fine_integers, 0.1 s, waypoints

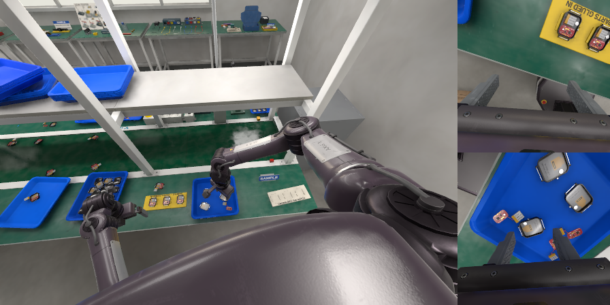R 406 -99 67, 0 0 -100, 88 47 0, 60. L 420 322 106, 0 0 -100, 0 -100 0, 110. Base. Camera 124 -25 826, 55 -21 -81, -35 -94 0
40565,-9856,6738,-16141,-26942,74,5957,42030,32222,10631,-31412,2,32,11000,0,0,0

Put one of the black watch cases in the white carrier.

40501,-10388,5173,-12606,-28740,32,5957,42039,32201,10643,-31407,2,14,11000,63,38,-1
